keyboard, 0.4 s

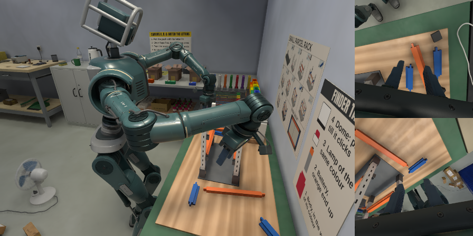R 142 407 519, -28 94 21, -69 -5 -72, 41. L 165 522 1097, -3 100 -1, 67 3 74, 41. Base. Camera 645, -1 45 89, 100 3 0

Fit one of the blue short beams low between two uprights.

L> d57 f39 w34 q15 l1
